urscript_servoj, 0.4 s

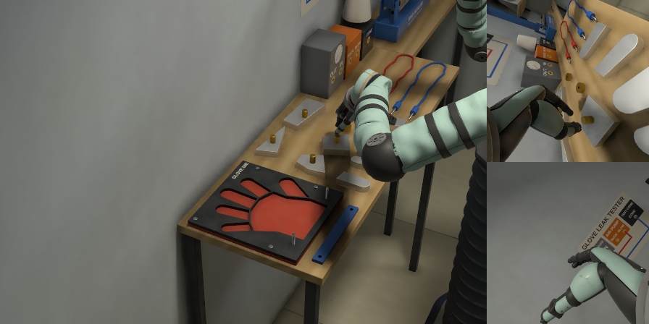R joints 44 15 -14 138 26 -91 148, 480 -73 482, 59 79 17, 81 -59 -5, 81, tips 13 -10 103, 18 89 104, 3 89 105. L joints 54 40 -65 102 49 -60 21, 504 53 61, 38 17 -91, -41 91 0, 8, tips 13 -25 105, 13 -54 106, 5 -37 62. Torso joints 282. Base. Camera -44 1471 1096, 40 -69 -60, -87 -49 -2
servoj([0.7648, 0.2562, -0.2400, 2.4098, 0.4513, -1.5855, 2.5916]) # right
rq_move(0) # right
set_thumb([0.013, -0.010, 0.103]) # right
set_index([0.018, 0.089, 0.104]) # right
set_middle([0.003, 0.089, 0.105]) # right
servoj([0.9345, 0.6938, -1.1270, 1.7877, 0.8493, -1.0546, 0.3714]) # left
rq_move(231) # left
set_thumb([0.013, -0.025, 0.105]) # left
set_index([0.013, -0.054, 0.106]) # left
set_middle([0.005, -0.037, 0.062]) # left
set_torso([0.282])
set_base([0.000, 0.000, 0.0000])

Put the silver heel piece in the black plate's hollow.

servoj([0.9224, 0.6906, -1.1258, 1.7907, 0.8310, -1.0624, 0.3884]) # left
rq_move(102) # left
set_thumb([0.013, 0.003, 0.105]) # left
set_index([0.013, -0.082, 0.106]) # left
